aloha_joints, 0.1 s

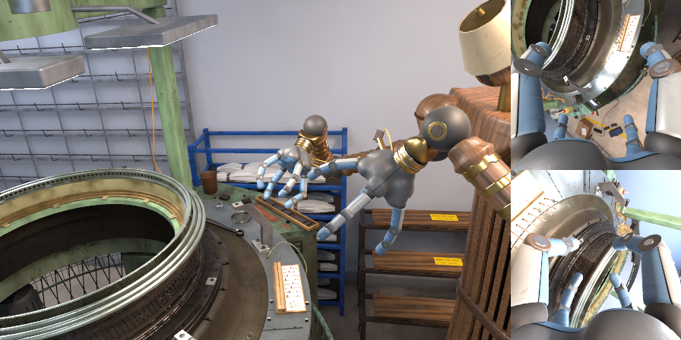R joints 53 62 -53 130 66 -83 54, 690 -143 363, 64 52 -56, 71 -14 69, 89, tips 0 -55 178, 54 0 178, 0 54 178, -55 0 178. L joints 68 92 -45 119 -75 88 -78, 602 256 510, 48 -43 -76, -70 -71 -4, 195, tips 0 110 179, 110 0 179, 0 -110 179, -110 0 179. Torso joints 542. Camera 906 1032 996, -12 -90 -41, -98 17 -7
[1.180, 1.610, -0.787, 2.083, -1.311, 1.539, -1.355, 1.00, 0.000, 0.110, 0.179, 0.110, 0.000, 0.179, 0.000, -0.110, 0.179, -0.110, 0.000, 0.179, 0.926, 1.083, -0.929, 2.274, 1.143, -1.445, 0.938, 0.46, 0.000, -0.055, 0.178, 0.054, 0.000, 0.178, 0.000, 0.054, 0.178, -0.055, 0.000, 0.178, 0.542]

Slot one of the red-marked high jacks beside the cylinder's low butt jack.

[1.180, 1.612, -0.786, 2.081, -1.309, 1.540, -1.355, 1.00, 0.000, 0.110, 0.179, 0.110, 0.000, 0.179, 0.000, -0.110, 0.179, -0.110, 0.000, 0.179, 0.889, 1.192, -1.016, 2.241, 1.155, -1.546, 0.882, 0.46, 0.000, -0.055, 0.179, 0.055, 0.000, 0.178, 0.000, 0.055, 0.178, -0.055, 0.000, 0.178, 0.541]
